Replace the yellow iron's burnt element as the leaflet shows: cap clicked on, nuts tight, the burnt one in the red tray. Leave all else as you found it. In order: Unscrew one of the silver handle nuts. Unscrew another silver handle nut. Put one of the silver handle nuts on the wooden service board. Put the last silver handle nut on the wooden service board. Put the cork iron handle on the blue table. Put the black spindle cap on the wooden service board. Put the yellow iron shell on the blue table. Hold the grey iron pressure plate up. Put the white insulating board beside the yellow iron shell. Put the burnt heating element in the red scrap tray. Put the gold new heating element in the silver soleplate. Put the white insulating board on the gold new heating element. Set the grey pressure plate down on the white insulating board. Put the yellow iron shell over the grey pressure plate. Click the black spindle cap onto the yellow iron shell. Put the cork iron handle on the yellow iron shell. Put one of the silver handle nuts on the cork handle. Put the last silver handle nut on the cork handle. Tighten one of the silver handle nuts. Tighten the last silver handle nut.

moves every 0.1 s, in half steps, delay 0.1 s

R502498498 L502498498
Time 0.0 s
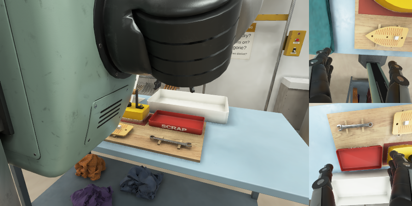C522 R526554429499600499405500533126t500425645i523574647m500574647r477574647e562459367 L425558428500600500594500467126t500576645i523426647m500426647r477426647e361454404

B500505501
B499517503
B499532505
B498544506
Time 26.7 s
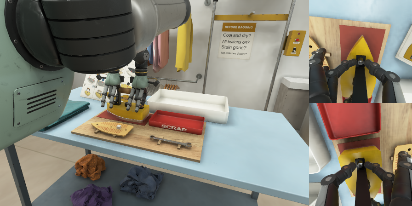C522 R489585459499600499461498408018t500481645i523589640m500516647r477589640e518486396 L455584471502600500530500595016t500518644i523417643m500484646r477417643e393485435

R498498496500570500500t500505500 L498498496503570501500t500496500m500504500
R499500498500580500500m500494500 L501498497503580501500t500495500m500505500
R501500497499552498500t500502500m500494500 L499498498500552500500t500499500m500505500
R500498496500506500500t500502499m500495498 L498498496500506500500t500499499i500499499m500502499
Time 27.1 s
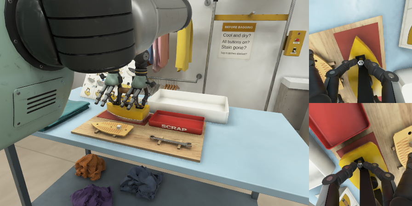C522 R489585459499600499430498429012t500483645i523602630m500514647r477602630e519489396 L455584471501600500563499577013t500517645i523399630m500486647r477399630e395482434

R498498496500460500500t500505498i500497503m500490495r500497503e490488503 L497498499500460500500t500495498i500502501m500507497r500501501
R499498498500430500500t500509496i500494505m500485493r500494505 L499500498499430498500t500491496i500505505m500512494r500505504
R500498500502414499500t500510496m500485493 L499498498499414498500t500489496i500506505m500514494r500506505
R500498500503404501500i500494505r500494505 L499498498500404500500t500490496i500506505r500506505
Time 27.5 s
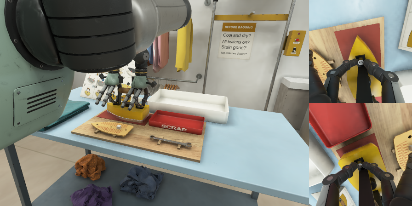C522 R489585459499600498445498416010t500484645i523600631m500512646r477600631e519487396 L455584471502600500547499588011t500516645i523399630m500487646r477399630e394484435

R499496498501396502500i500494505r500494505 L499498498498396501500i500507506r500506505e504524503
R499496498500416500500i500493505r500493505 L498498496498416501500i500506504m500514494r500506505
R499496498500456500500i500493505r500493505 L498498496500456500500r500507505
Lr500507504
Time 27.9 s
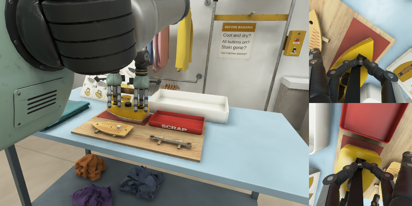C522 R489585459499600499506499400009t500485644i523595636m500512646r477595636e517483396 L455584471501600500485500599010t500515645i523408638m500488646r477405635e393488436

Ri500494504r500494504 Lt500492497i500505503m500512495r500507504
Lt500495498i500506503m500507497r500507504
R499498498500510500500t500504498i500499501m500492497r500499501 L498498496500504500500t500498499i500502501m500504499r500501501
R499498498500524500500t500501500i500503498m500499500r500503498 L498498496500510500500t500499500i500497498m500501500r500497498
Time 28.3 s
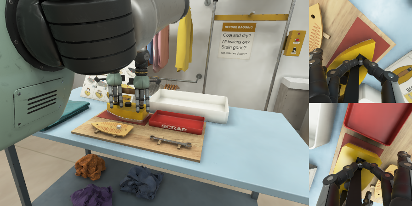C522 R489585459499600499517499401009t500485644i523586642m500512646r477586642e517482396 L455584471501600500475500597010t500515645i523414641m500487646r477414641e392489436

R499498498502550499500t500499500m500501500e499508503 L498498496500522500500t500501500m500499500
R499498498501582497500t500499500i500502498r500502498 L499498498500536500500
R498498496500580500500t500498500i500504497m500501500r500504497 L499498498500536500500m500499500r500498499
R498500496500542500500t500498500i500504497 Lt500501500m500499500
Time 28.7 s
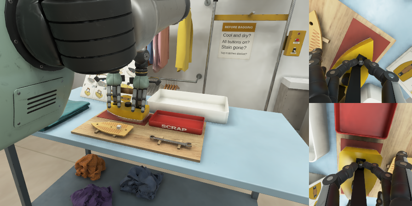C522 R489585459499600499479499402012t500484645i523586642m500514647r477586642e518484396 L455584471501600500491500600013t500517645i523411640m500486646r477412640e393487436

Rt500497500i500504497m500502500r500504497 Lm500498500
R499498498m500502499r500504497
Rt500499500 Li500494496m500498500r500494496
R499498498500524500500t500503501i500517487m500495500r500517487 L498498496502514499500t500496500i500486490m500504500r500487490
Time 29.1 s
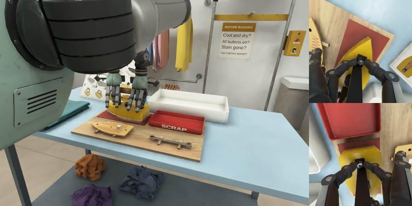C522 R489585459499600499461499408016t500482645i523585642m500515647r477586642e518486396 L455584471501600500498500600015t500518645i523411639m500485646r477410639e393487436

R498498496500570500500t500504500m500496500 L498498496502536499500t500495500
R500498496500580500500t500505500m500496500 L499498498500538500500t500495500m500505500
R501498497500554500500t500503500m500501500 Lt500501500m500505500
R499498498500506500500t500504499m500494498r500503497 L499498498500490500500t500497498i500499499m500504498r500499499
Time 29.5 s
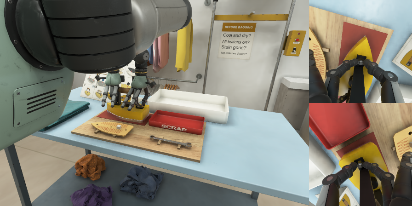C522 R489585459499600499430499429012t500484645i523598634m500513647r477599632e520489396 L455584471501600500517500598010t500515645i523399630m500487647r477399630e393486435

R499498498500460500500t500506497i500500499m500488495r500499501 L499498498500462500500t500493497i500504503m500509496r500504503
R498498496500430500500t500508496i500496503m500483493r500495504 L499498498500446500500t500489495i500506505m500514493r500506505
R499498498500414500500t500508496i500494505r500493506 L499498498500440500500t500490496i500506505r500506505
R499498498500404500500t500509497i500495504r500492506e481474503 L499498498500454500500i500506505r500506505
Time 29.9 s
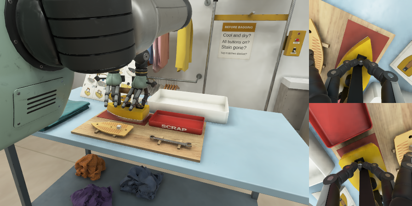C522 R489585459499600499445498416009t500485645i523596635m500512646r477599633e519488396 L455584471501600500496500600008t500515645i523401632m500488646r477401632e393488436

R499498498500394500500i500497502r500494505 L498498496500478500500i500506505r500506505
R499496498500416500500i500497502r500494504 L498498496500494500500i500507505r500507505
R499496498501458502500 Li500507504r500507504
Ri500497502r500498501
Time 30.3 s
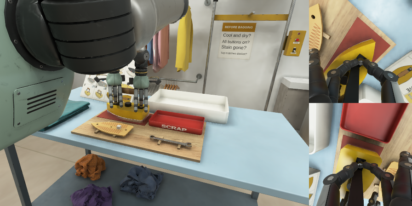C522 R489585459500600498506498400009t500485645i523591639m500512646r477592638e516482396 L455584471501600500475500597008t500514644i523406637m500489646r477406637e393489436

Li500506504r500506503
Li500507504r500507504
R499498498500508500500t500504498i500499500m500492497r500502499 L498498496500510500500t500495498i500503502m500507497r500503502
R499498498500524500500t500499500i500502499m500499500r500501500 L498498496500524500500t500501500i500498498m500501500r500497499
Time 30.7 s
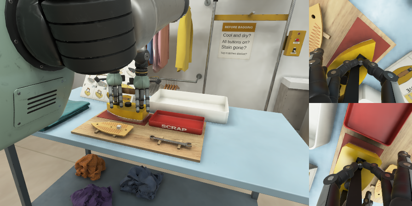C522 R489585459499600499516499401008t500486645i523588641m500512646r477585643e517482396 L455584471501600500474500597008t500514644i523415642m500489646r477415642e393489436

R498498496502550499500m500501500 L499498498502550499500m500499500
R498498496501584497500t500499500i500502499 L499498498502582499500r500497498
R498498496499580498500t500499500m500501499 L498498496500580500500t500501500i500498499m500499500e512478492
R499500498500540500500t500499500i500500499m500501500 L499498498500542500500t500501500m500499500
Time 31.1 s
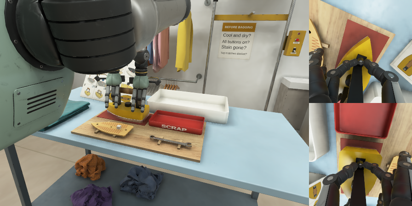C522 R489585459499600499479499402012t500484645i523590639m500513647r477585643e518484396 L455584471501600500512500599011t500516645i523413640m500487646r477413641e393487436

R501500497500510500500t500497500i500501499m500503500r500502499 Lt500502500m500498500
Rm500503500 Lm500498499
Ri500504497r500502499
R499498498500524500500t500505500i500516488m500496500r500516488 L496498497500524500500t500496500i500485489m500504500r500485489
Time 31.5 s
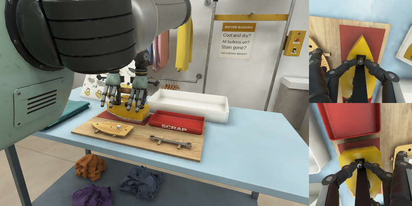C522 R489585459499600499461499408016t500482645i523587641m500516647r477587641e518486396 L455584471501600500530500595015t500518645i523412640m500485646r477413640e394485435

R499498498500570500500t500505500 L496498497502568499500t500495500m500503501
R498498496500580500500t500505500 L498498496502580499500m500503501r500487490
R500498496500552500500t500501500m500499500 L501498497501554502500t500499499m500502499
R498498496500506500500t500504498i500502498m500494497r500503498 L500498496500506500500t500495498i500501501m500507497r500501501
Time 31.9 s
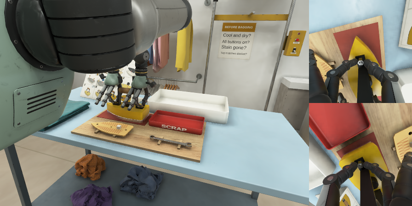C522 R489585459499600499430499429012t500484645i523599632m500514647r477599632e520489396 L455584471502600500563499577012t500516645i523399631m500486647r477400631e394482434

R499498498500462500500t500508497i500498502m500489495r500498501 L499498498500460500500t500492496i500506505m500513494r500506505
R499498498500430500500t500510496i500494505m500486494r500494505e484480504 L497498499500430500500m500514494
R499498498500414500500t500509496i500493505r500494505 L499498498500414500500t500491496i500506505m500514494r500506505
R499496498500404500500t500509496i500493506m500487495r500494505 L499498498499404498500t500491497i500506505r500506505
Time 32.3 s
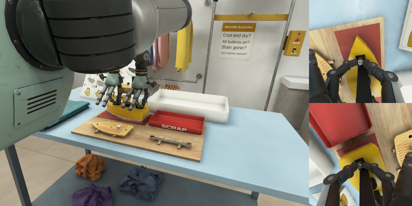C522 R489585459499600499445498417009t500486645i523598633m500512646r477599632e519487396 L455584471501600500547500588009t500515644i523402633m500488646r477402633e394484435

R499496498501396502500i500494504r500494505 L499498498499396498500i500507505r500507505
R498496496501414502500i500493504m500486495r500493505 L497498499500414500500r500507505
R498496496502458499500i500493504r500495503 L498498496500458500500i500504503
Ri500493504 L498498496t500492497i500505503r500505503
